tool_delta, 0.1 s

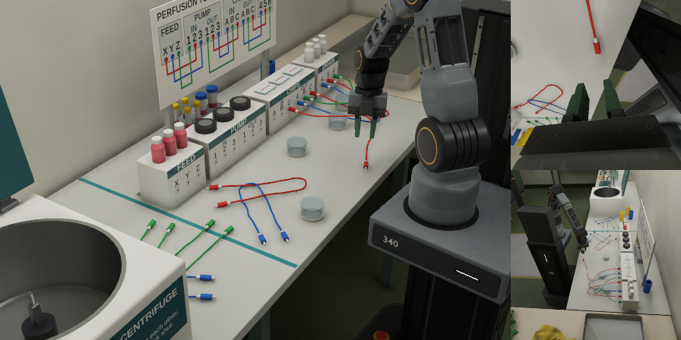R 271 786 1454, -4 98 -19, 98 0 -21, 27. Base. Camera 903, -1 53 85, 100 2 0

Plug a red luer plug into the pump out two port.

R535505525500501499500 B500500500
